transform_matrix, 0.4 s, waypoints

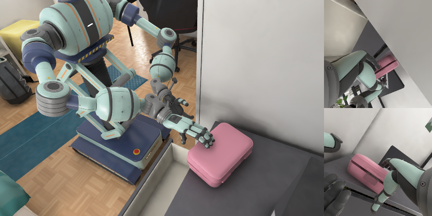R 749 -206 765, 57 -7 -82, 81 -13 57, 96, tips 5 -15 117, 20 125 109, 3 127 110, -13 127 107. L 664 -100 789, 78 -39 49, -43 23 87, 44, tips 15 -17 124, 21 -76 125, 4 -76 125, -12 -77 121. Camera 923 -615 1385, -43 57 -70, 85 51 -10
right matrix: 0.146 0.809 0.570 0.749 0.989 -0.126 -0.074 -0.206 0.012 0.575 -0.818 0.765; gripper: 0.096; thumb: 0.005 -0.015 0.117; index: 0.020 0.125 0.109; middle: 0.003 0.127 0.110; ring: -0.013 0.127 0.107
left matrix: 0.447 -0.431 0.784 0.664 0.894 0.228 -0.385 -0.100 -0.013 0.873 0.487 0.789; gripper: 0.044; thumb: 0.015 -0.017 0.124; index: 0.021 -0.076 0.125; middle: 0.004 -0.076 0.125; ring: -0.012 -0.077 0.121

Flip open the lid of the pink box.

right matrix: 0.159 0.710 0.686 0.696 0.987 -0.113 -0.111 -0.169 -0.001 0.695 -0.719 0.738; thumb: 0.014 -0.035 0.106; index: 0.021 0.129 0.107; middle: 0.004 0.130 0.108; ring: -0.012 0.130 0.104
left matrix: 0.518 -0.417 0.747 0.610 0.855 0.266 -0.445 -0.018 -0.013 0.869 0.495 0.795; index: 0.021 -0.075 0.125; ring: -0.012 -0.077 0.122
